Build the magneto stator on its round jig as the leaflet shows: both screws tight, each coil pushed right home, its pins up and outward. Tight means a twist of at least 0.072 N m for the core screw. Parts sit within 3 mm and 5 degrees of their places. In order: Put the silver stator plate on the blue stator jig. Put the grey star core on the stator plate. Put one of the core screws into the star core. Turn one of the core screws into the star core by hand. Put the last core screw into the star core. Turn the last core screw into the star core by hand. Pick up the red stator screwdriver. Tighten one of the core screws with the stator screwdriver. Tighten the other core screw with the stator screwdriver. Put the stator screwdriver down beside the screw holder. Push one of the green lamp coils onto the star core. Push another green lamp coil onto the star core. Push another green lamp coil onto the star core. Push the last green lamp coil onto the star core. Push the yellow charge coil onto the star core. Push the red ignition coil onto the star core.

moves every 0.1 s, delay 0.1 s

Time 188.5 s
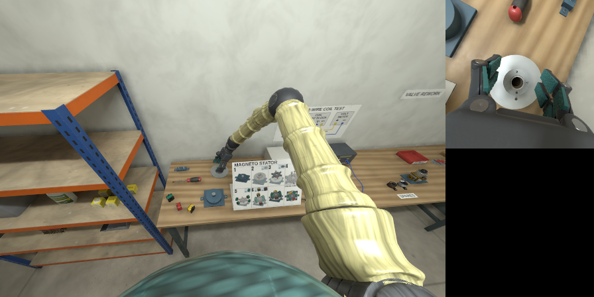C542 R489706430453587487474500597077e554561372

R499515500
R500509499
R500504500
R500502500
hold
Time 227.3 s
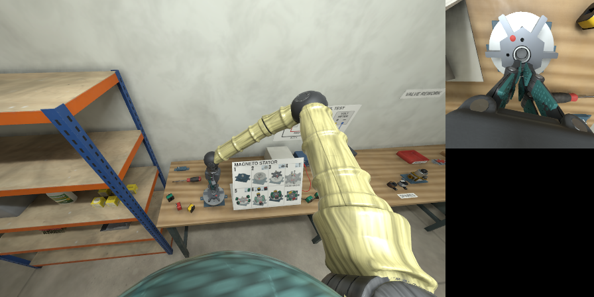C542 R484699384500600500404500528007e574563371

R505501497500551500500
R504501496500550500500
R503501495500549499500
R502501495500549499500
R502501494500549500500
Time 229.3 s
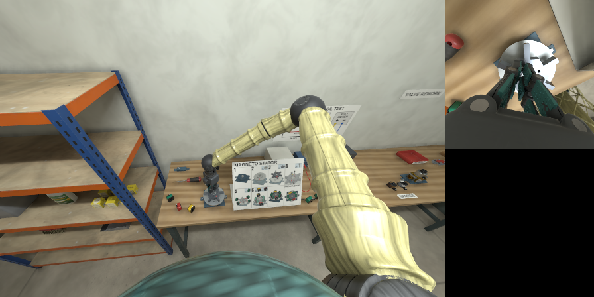C542 R481700380500600500561500421007e574567371

R498500500500519500510
R498500499500509501507
R499501499
R500501500500500500500
R500500500500493500500
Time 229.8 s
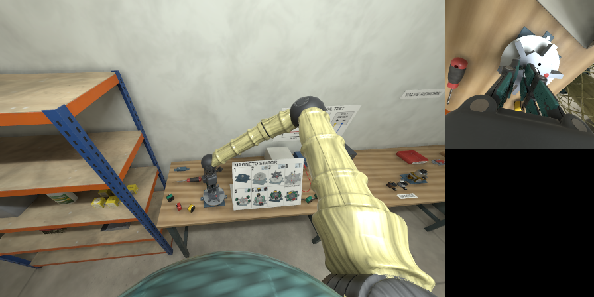C542 R481700380500600500539500408014e575568371

R501499498500474500500
R503498496500457500500
R503498496500449500500
R504499497500448500500e504499499
R504500498500449500500
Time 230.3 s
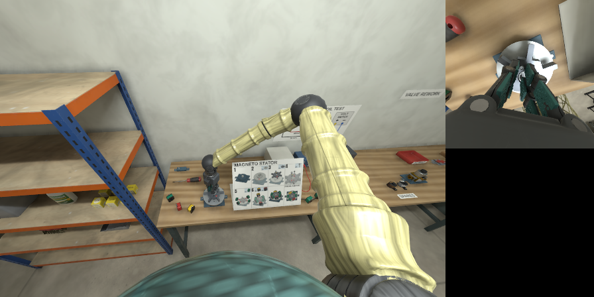C542 R482700379500600500587500451014e575566371

R505500498500449500500
R505499500500449500500
R505500501500450500500
R505500502500451500500
R504500503500451500500
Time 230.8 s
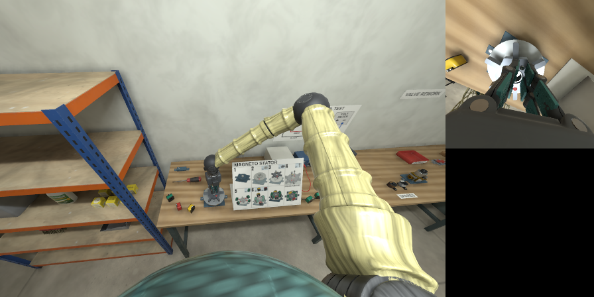C542 R485699379500600500591500542014e576564370

R503499503500451500500e501501500
R502499503500451499500
R502500504500451500500
R501500505500450500500
R500500505500451500500
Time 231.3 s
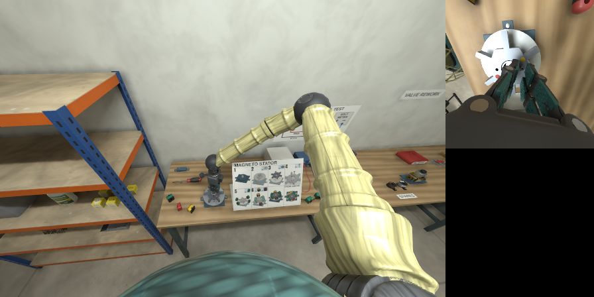C542 R486700381500600500520500598014e577564370

R499500505500451500500e500502500
R499500504500451500500e500503500
R498500504500451500500e499500500
R496499504500451500500e495502501
R496500503500451499500
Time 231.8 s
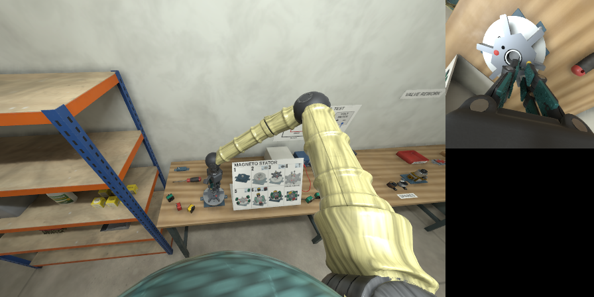C542 R486699384500600500434500575014e576563370

R495500502500450500500
R495500501500449500500
R495499500500449500500
R494499500500449500500
R494500499500449500500
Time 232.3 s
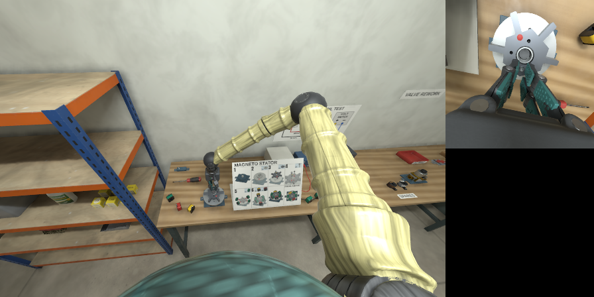C542 R483700384500600500401500490014e574564371

R495500498500448500500
R496500497500453500500e500502500
R497500497500467500500e501502500
R499500498500481500500
R499500500500491500500
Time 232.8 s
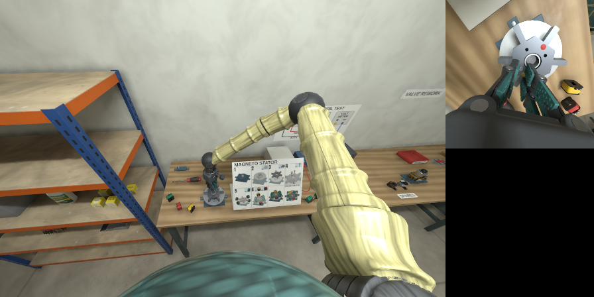C542 R481699383500600500437500422014e572564371

hold
R500500500
hold
R500500499500500500485
R500501499
R501501500500507500500
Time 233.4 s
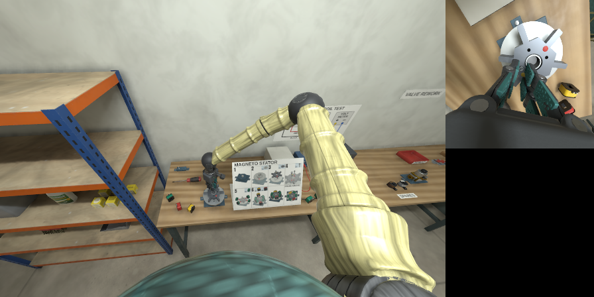C542 R481699383500600500441500419010e572564371

R502501501500526500500
R504501502500544500500
R505501502500551500500
R505501501500552500500
R506501500500552500500
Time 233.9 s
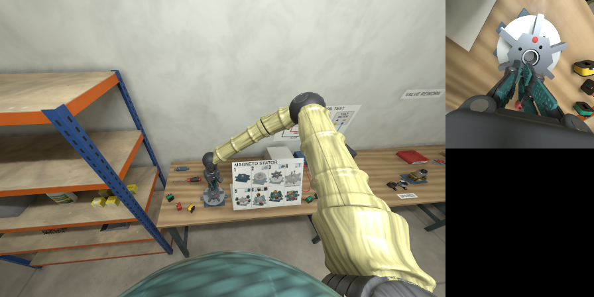C542 R482700384500600500408500461007e573564371

R506501499500552500500
R505501498500551499500
R505501497499551499500e504502500
R505501496500550500500e507502499
R504501495500549500500
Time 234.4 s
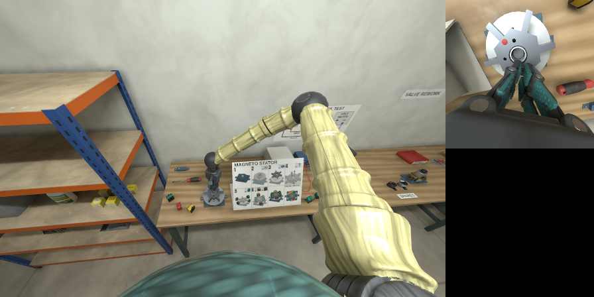C542 R485700384500600500416500554007e575564371

R503501495500549500500
R502501494499549500500
R502501494499549500500
R501501494499550500500
R500501494499550499500
